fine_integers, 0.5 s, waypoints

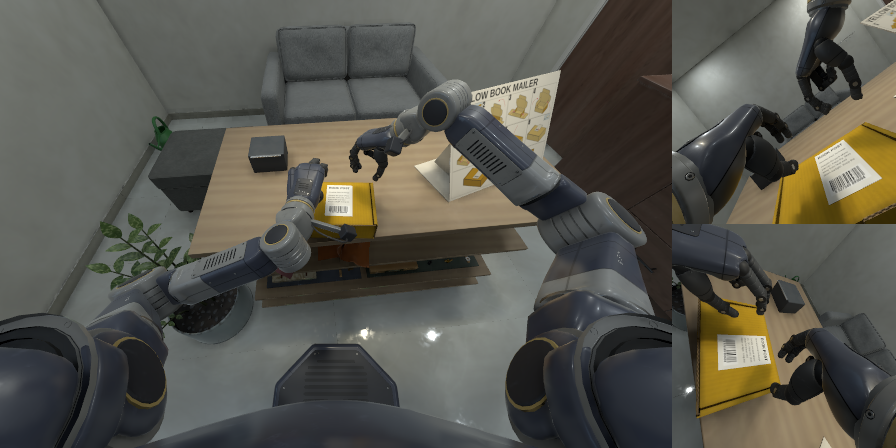R 554 -80 156, 3 3 -100, 63 78 4, 41, tips 14 19 125, 24 75 126, 6 76 126, -10 40 66, -22 39 59. L 517 40 154, 70 -9 -70, -70 10 -71, 35, tips 14 -17 125, 24 -67 125, 6 -67 125, -10 -40 66, -22 -39 59. Base. Head 0 54. Camera 106 0 552, 58 0 -82, 0 -100 0
55417,-7981,15646,10436,29431,581,4133,1399,1920,12458,2369,7522,12568,597,7585,12551,-975,3993,6565,-2163,3928,5907,51720,3987,15423,-16497,18864,-7786,3461,1412,-1717,12486,2400,-6678,12506,620,-6677,12532,-991,-4031,6585,-2172,-3914,5942,0,0,0,-2,9510

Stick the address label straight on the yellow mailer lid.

52690,-14752,17881,10426,29499,525,4184,1440,1871,12472,2366,7527,12566,600,7484,12551,-982,4006,6583,-2144,3929,5912,50346,13563,19273,-17790,16495,-7267,3690,1476,-2132,12435,2400,-7294,12507,621,-7293,12533,-996,-3994,6587,-2154,-3914,5946,-13,-5,-1,1,9506
